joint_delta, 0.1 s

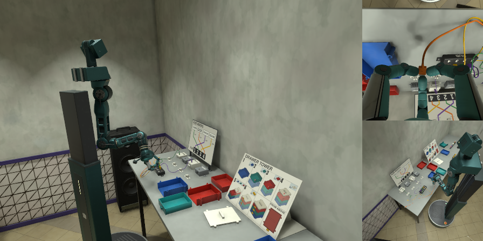R joints 49 -12 116 -27 -90 -82, 259 -236 113, 37 -10 -92, 77 59 24, 13, tips 0 -18 137, 15 9 137, -9 5 133. Torso joints 821. Base. Camera -775 -1511 825, 71 67 -23, 68 -73 -6

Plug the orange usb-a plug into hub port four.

R529484499535614379487t500505497i493496495m500500500 B500500500
